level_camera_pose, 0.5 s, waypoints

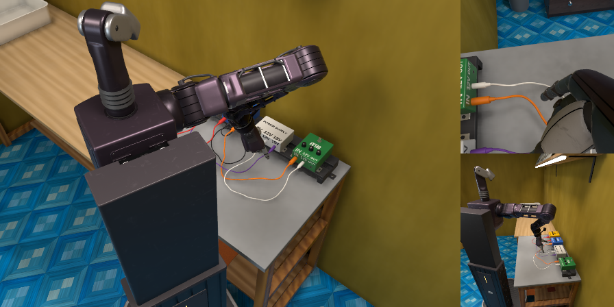R 110 954 931, 31 75 58, 31 50 -81, 60, tips 13 -10 103, 13 89 104, 6 36 62, -8 34 55, -17 33 50. Base. Camera 1136, 0 73 68, 100 0 0
R527738483531575558531550419060t500500500i500500500m500500500r500500500l500500500 B500500500

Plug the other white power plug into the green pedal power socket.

done
